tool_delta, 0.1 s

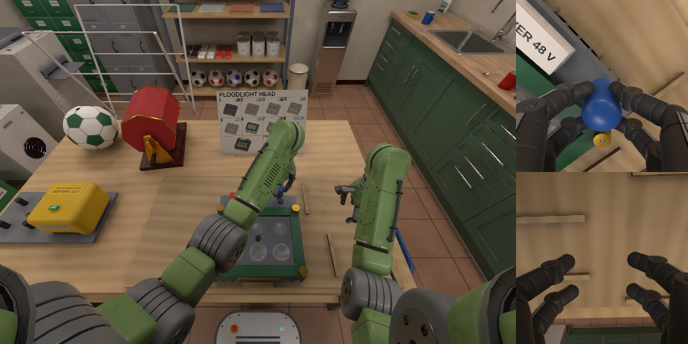R 314 637 336, 0 100 0, 1 0 100, 52, tips 18 -34 147, 18 33 147, -18 34 147, -18 -34 147. L 74 627 417, 0 100 1, 71 0 71, 12, tips 19 13 145, 18 -15 145, -18 -14 145, -18 14 145. Base. Head 0 52. Camera 784, 0 79 62, 100 0 0

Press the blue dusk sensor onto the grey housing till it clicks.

R500500500500500500501t500500500i500500500m500500500r500500500 L485501509500499500488t499482491i500528485m500527486r500471485 B500500500
